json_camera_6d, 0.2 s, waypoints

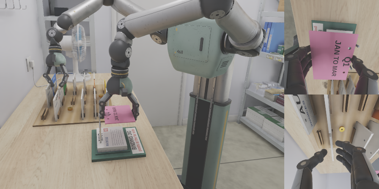R -410 -52 1078, 4 100 1, 98 -4 20, 23, tips 0 -21 145, 23 19 147, 0 19 147, -23 19 147. L -86 73 829, -6 94 35, -98 2 -21, 98, tips 0 60 145, 23 -56 147, 0 -56 147, -23 -56 146. Base. Camera 485, 3 -94 -34
{"right": {"position": [-0.410, -0.052, 1.078], "rotation": [-0.204, -0.001, 0.979, 0.978, -0.042, 0.203], "gripper": 0.023, "thumb": [0.000, -0.021, 0.145], "index": [0.023, 0.019, 0.147], "middle": [0.000, 0.019, 0.147], "ring": [-0.023, 0.019, 0.147]}, "left": {"position": [-0.086, 0.073, 0.829], "rotation": [0.202, 0.351, -0.914, -0.978, 0.017, -0.209], "gripper": 0.098, "thumb": [0.000, 0.060, 0.145], "index": [0.023, -0.056, 0.147], "middle": [0.000, -0.056, 0.147], "ring": [-0.023, -0.056, 0.146]}, "base": [0.000, 0.000, 0.000]}

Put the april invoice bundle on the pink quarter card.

{"right": {"position": [-0.411, -0.049, 1.079], "rotation": [-0.203, -0.002, 0.979, 0.978, -0.043, 0.203], "gripper": 0.023, "thumb": [0.000, -0.021, 0.145], "index": [0.023, 0.019, 0.147], "middle": [0.000, 0.019, 0.147], "ring": [-0.023, 0.019, 0.147]}, "left": {"position": [-0.088, 0.073, 0.828], "rotation": [0.202, 0.347, -0.916, -0.978, 0.013, -0.210], "gripper": 0.083, "thumb": [0.000, 0.047, 0.146], "index": [0.023, -0.048, 0.147], "middle": [0.000, -0.049, 0.148], "ring": [-0.023, -0.048, 0.147]}, "base": [0.000, 0.000, 0.000]}
